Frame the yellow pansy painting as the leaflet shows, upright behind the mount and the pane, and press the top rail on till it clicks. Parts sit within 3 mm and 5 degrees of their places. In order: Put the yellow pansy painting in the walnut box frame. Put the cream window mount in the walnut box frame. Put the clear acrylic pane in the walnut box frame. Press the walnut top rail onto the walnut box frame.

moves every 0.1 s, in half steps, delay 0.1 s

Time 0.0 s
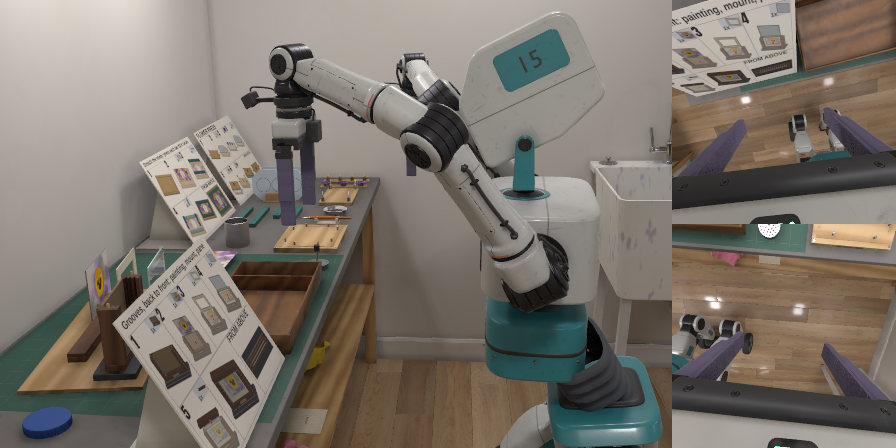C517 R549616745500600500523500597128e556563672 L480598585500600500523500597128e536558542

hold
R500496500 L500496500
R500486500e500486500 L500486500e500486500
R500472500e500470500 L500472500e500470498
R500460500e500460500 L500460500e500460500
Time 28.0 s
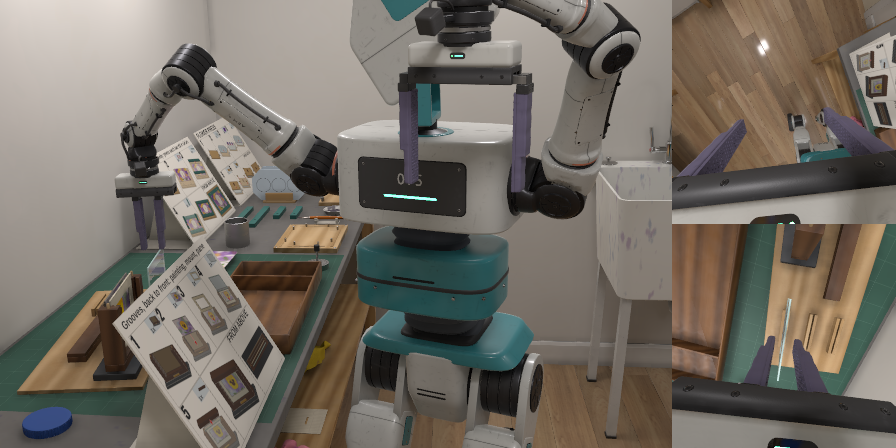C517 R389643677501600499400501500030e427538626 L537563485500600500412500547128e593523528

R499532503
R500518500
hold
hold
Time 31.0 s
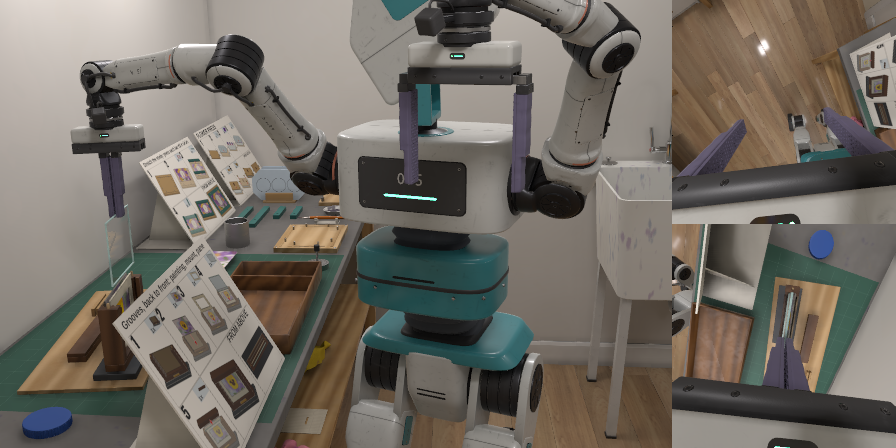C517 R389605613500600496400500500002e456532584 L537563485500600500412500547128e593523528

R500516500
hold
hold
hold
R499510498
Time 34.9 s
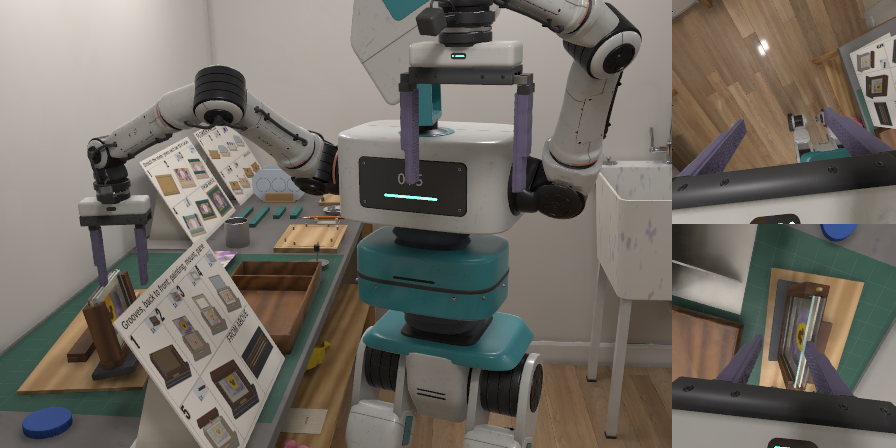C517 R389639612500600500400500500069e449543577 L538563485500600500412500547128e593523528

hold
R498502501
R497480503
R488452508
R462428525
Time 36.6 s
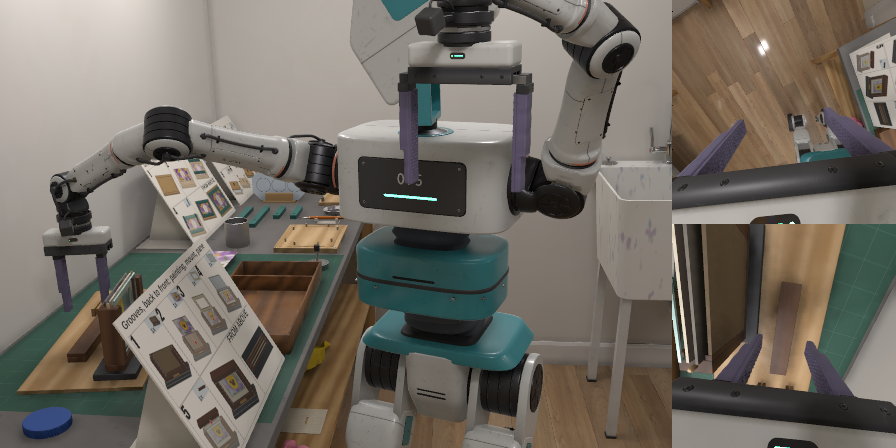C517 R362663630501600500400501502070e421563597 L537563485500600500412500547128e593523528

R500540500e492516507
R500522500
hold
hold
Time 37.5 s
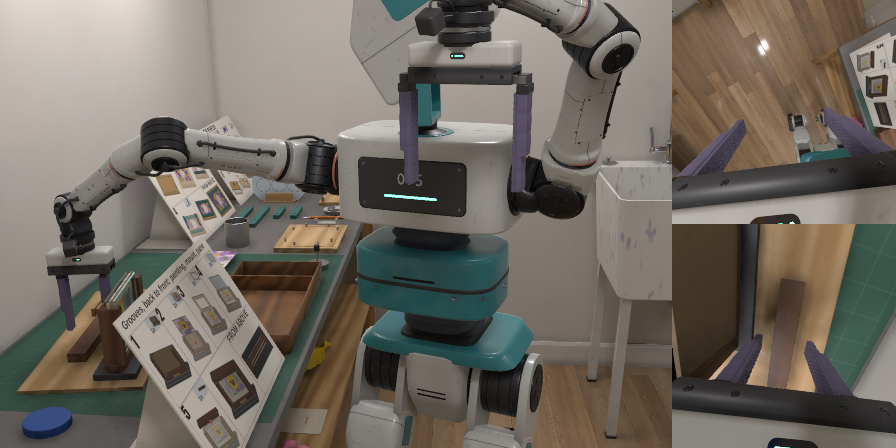C517 R362672630500600500400500502070e419568598 L537563485500600500412500547128e593523528

R500524500
R499520498
R500512500
hold
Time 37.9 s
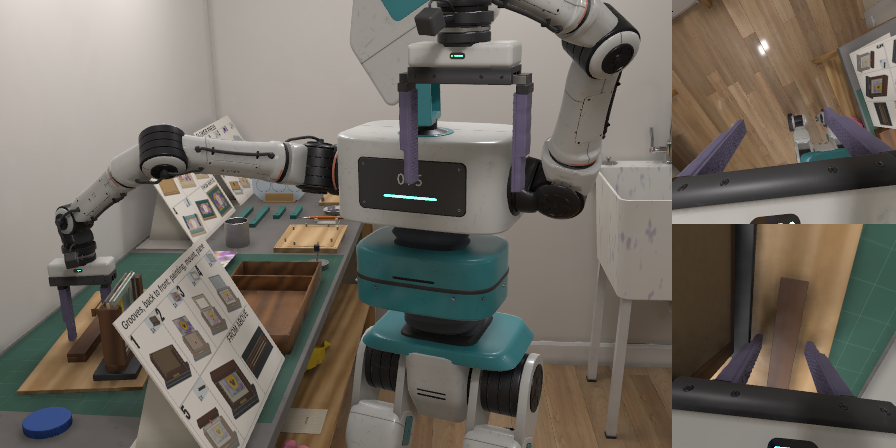C517 R362677630500600500400500502070e418570598 L537563485500600500412500547128e593523528

hold
hold
R500500500502500499460
R500500500502500499460
R499500498500500500460
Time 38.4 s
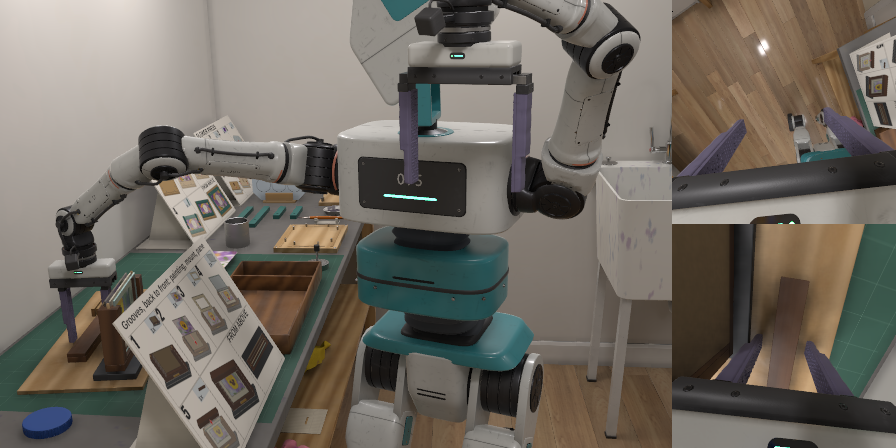C517 R362677630500600500400500502070e418571598 L537563485500600500412500547128e593523528

hold
R500500500500500500460
R500500500500500500490
R500486500500500500490
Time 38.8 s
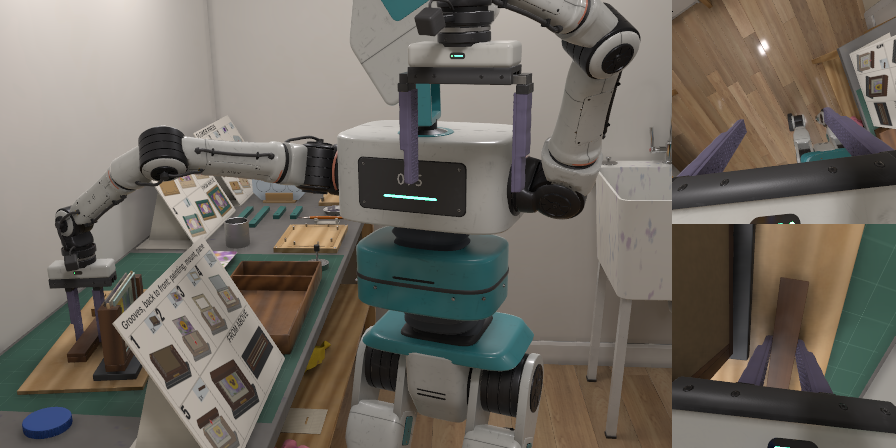C517 R362677630500600500400500502037e418571598 L537563485500600500412500547128e593523528

R500464500500500500490
R501440496
R500422487
R500406481
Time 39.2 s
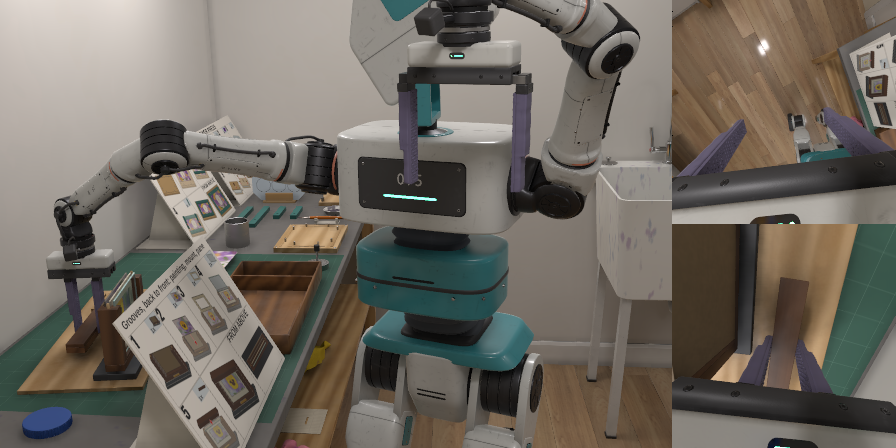C517 R362667629500600500400500502037e421564596 L537563485500600500412500547128e593523528

R500388475
R505380471e537440484
R514382466e543438484
R540404462500498500500
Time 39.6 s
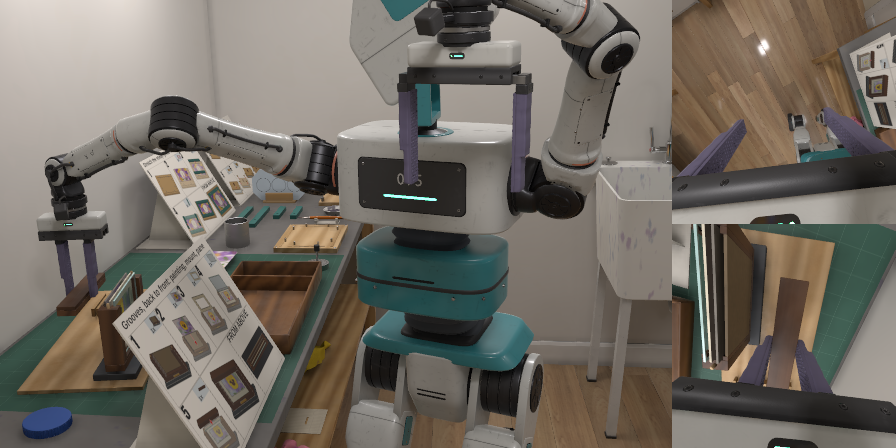C517 R363643624500600500400500502037e429551592 L537563485500600500412500547128e593523528

R575440457
R591472456499498498500
R585490463
R566508475
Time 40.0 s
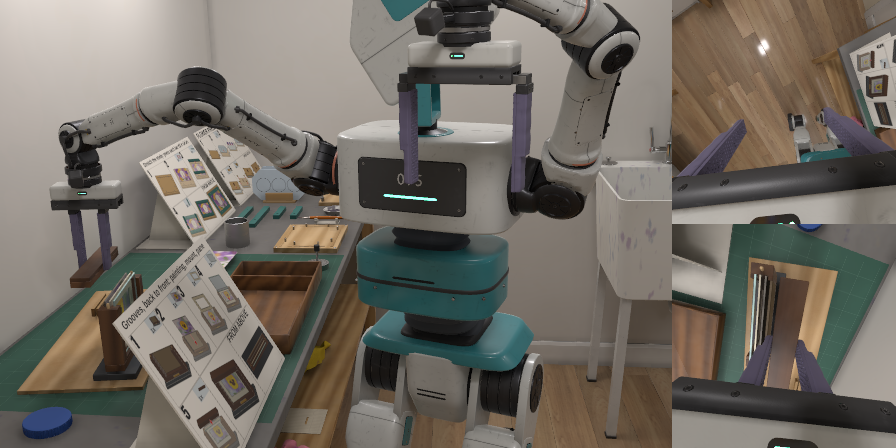C517 R379631615499600500400499500037e445542581 L538563485500600500412500547128e593523528

R541520485
R520526491
R507528496
R502522499
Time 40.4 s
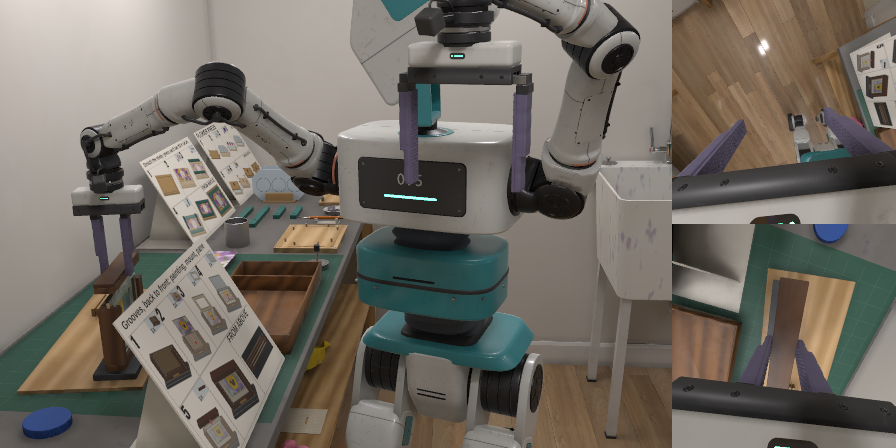C517 R386635612500600500400500500037e448542578 L537563485500600500412500547128e593523528

R501512502
hold
hold
hold
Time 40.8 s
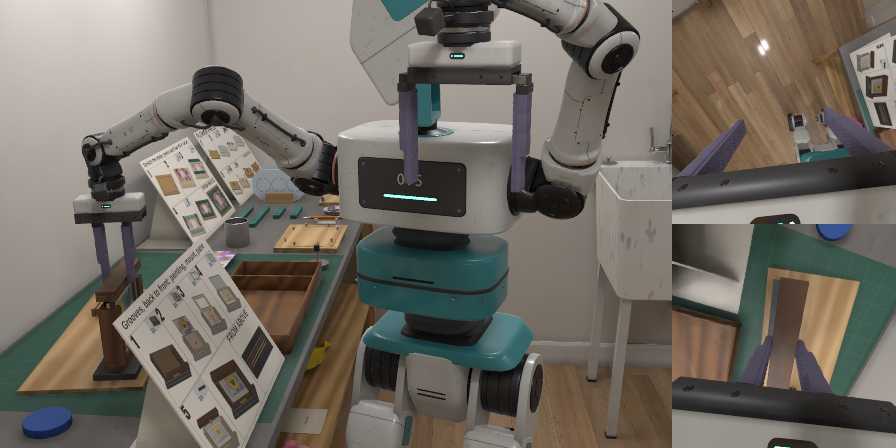C517 R386637612500600500400500500037e448543578 L537563485500600500412500547128e593523528

R499502498500498500500
R499506496
R499512498
R500514500e497496505
R502514499e497496505
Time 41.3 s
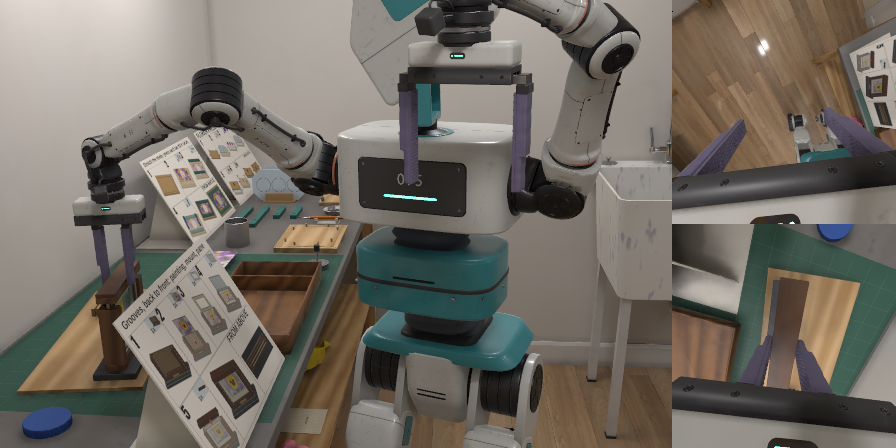C517 R386639611500600500400500500037e447543578 L537563485500600500412500547128e593523528

R500514500e496502501
Re497504499
hold
hold
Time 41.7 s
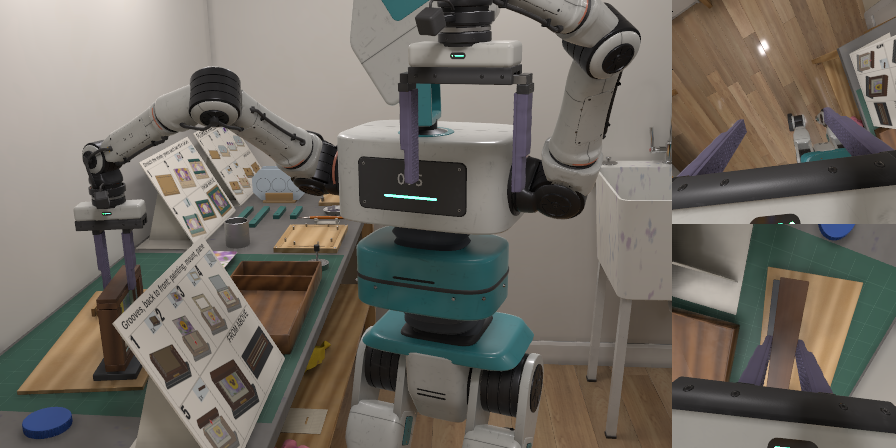C517 R386641611500600500400500499037e447543578 L538563485500600500412500547128e593523528

R500512500
R500520500
R500528500
R500534500
R500534500
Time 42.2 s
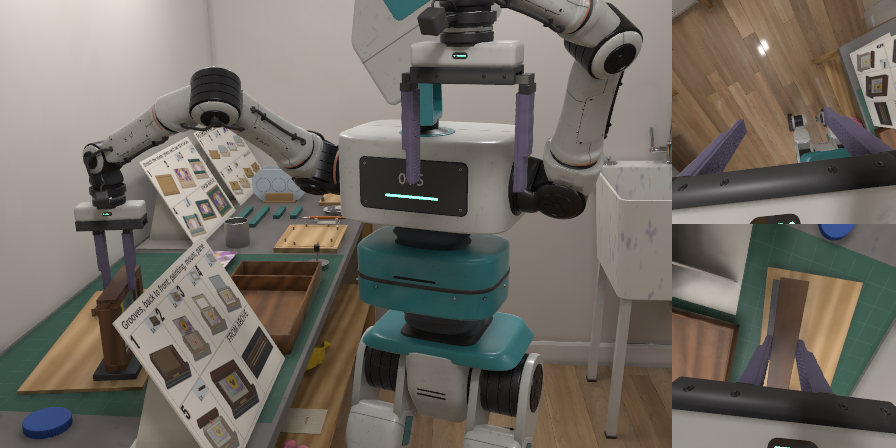C517 R386641611500600500400500499037e446544578 L538563485500600500412500547128e593523528

R500532500
R500520500499500498500
R500506500
R500498500
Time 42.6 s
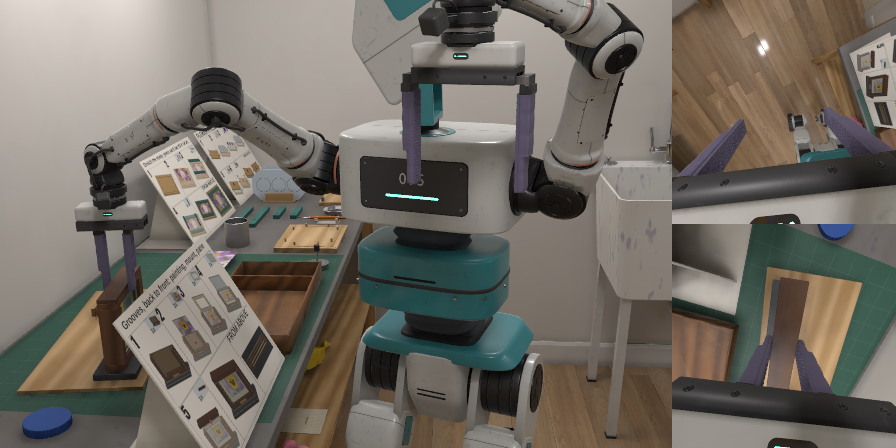C517 R386641611499600500400499499037e447544578 L538563485500600500412500547128e593523528

R500494500
R500492500
hold
hold
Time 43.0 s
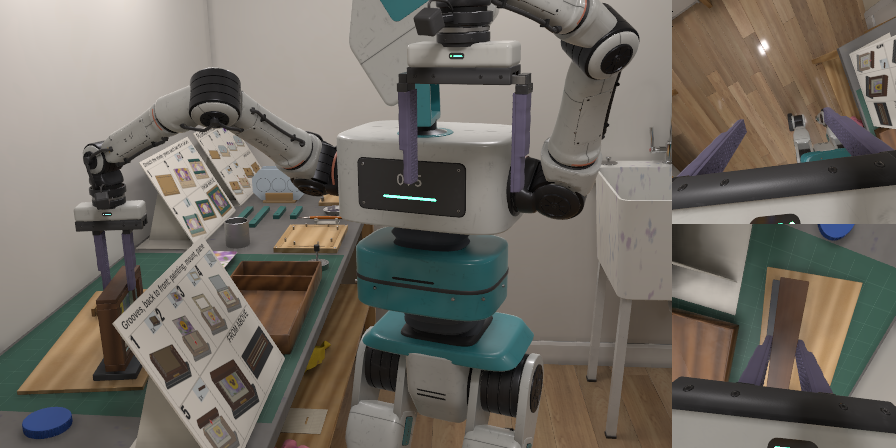C517 R386641611500600500400500499037e447544578 L537563485500600500412500547128e593523528

R503492501500500500528
hold
R500492500
hold
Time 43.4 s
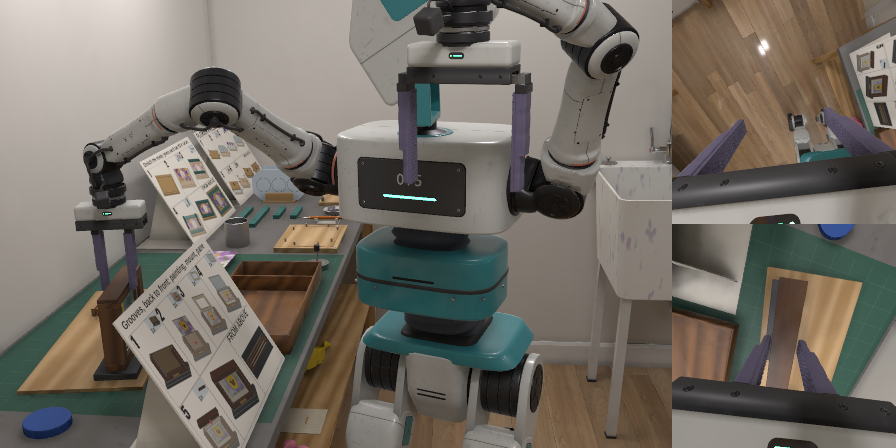C517 R386640611499600500400499499064e447543578 L537563485500600500412500547128e593523528

hold
hold
R500498500
R502478499
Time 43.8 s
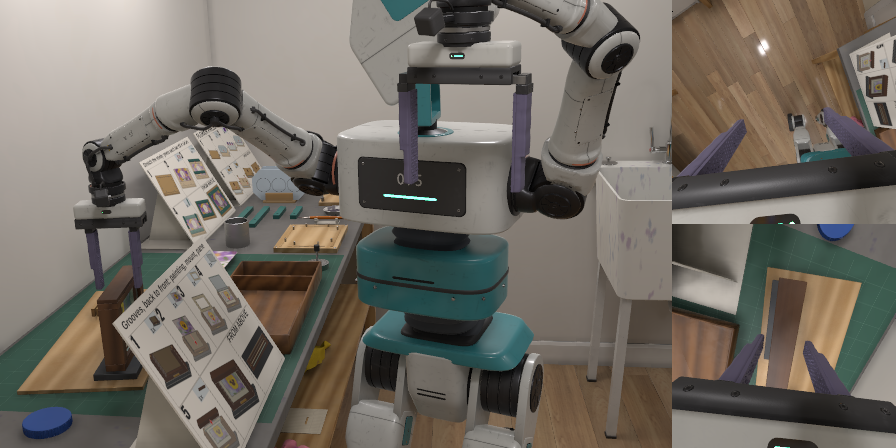C517 R386640611500600500400500499065e447543578 L537563485500600500412500547128e593523528

R503452501
R511426501
R521412500
R527416500e542464508
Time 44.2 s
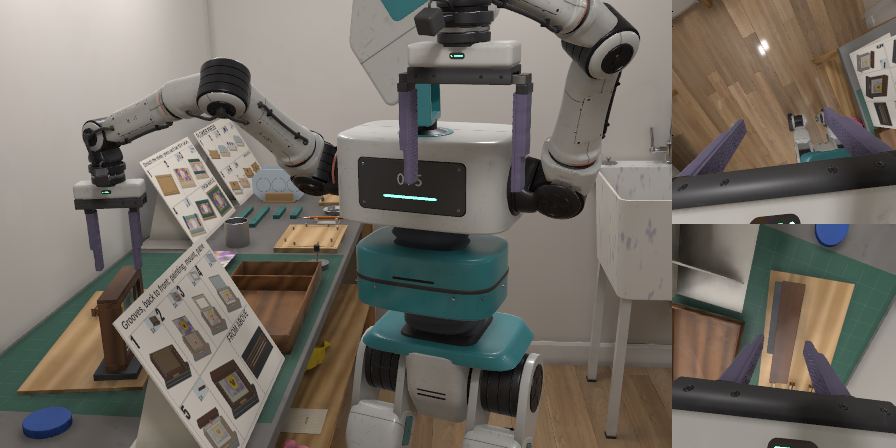C517 R389625611499600500400499499065e454538578 L537563485500600500412500547128e593523528

R529430499
R523450499
R515468500
R506486500
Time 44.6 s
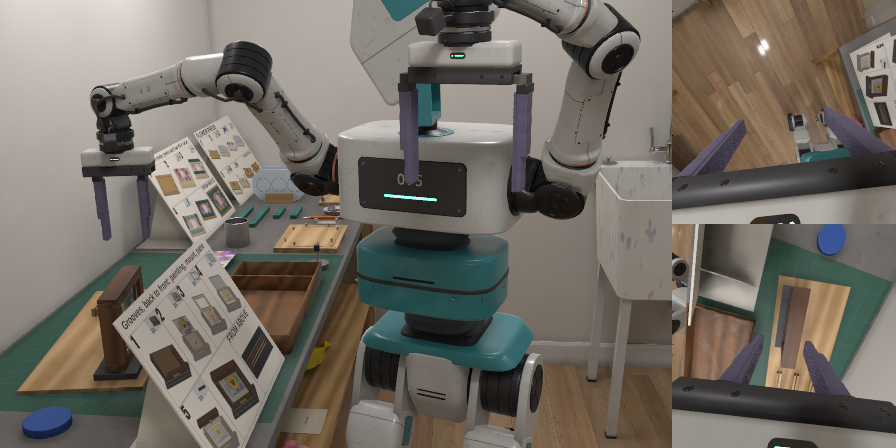C517 R394613611499600500400499500065e461533579 L537563485500600500412500547128e593523528

R503496501
R500500500
hold
hold
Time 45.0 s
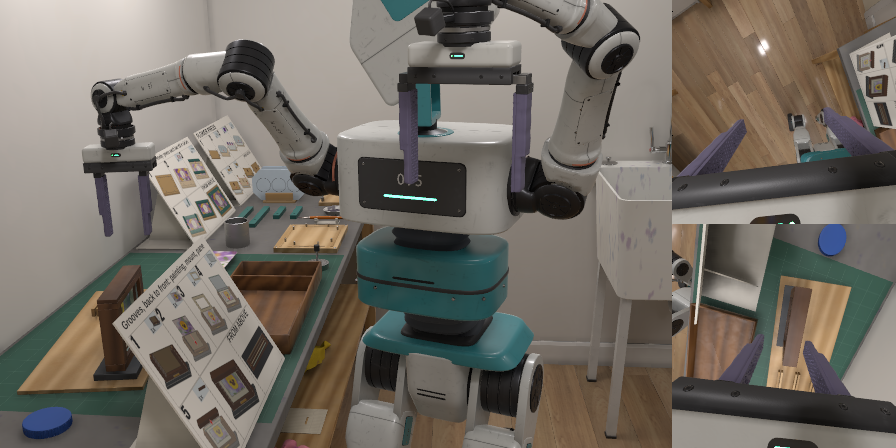C517 R394612611500600500400500499065e461533579 L537563485500600500412500547128e593523528

hold
hold
hold
hold
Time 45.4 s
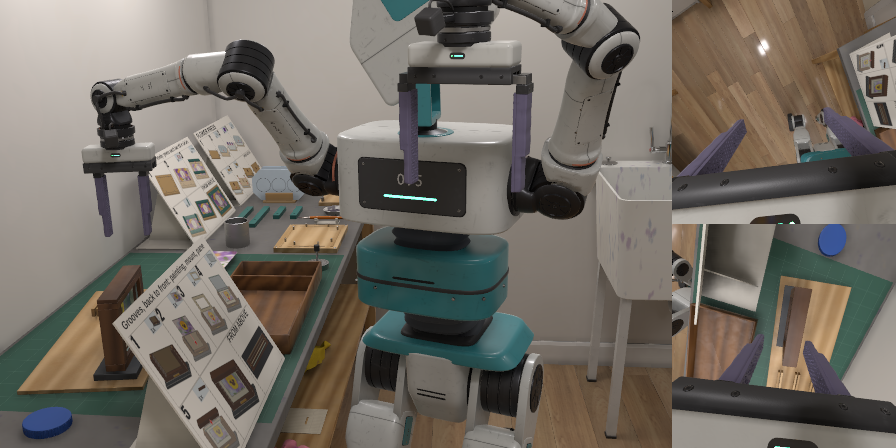C517 R394613611500600500400500499065e461533579 L537563485500600500412500547128e593523528

done
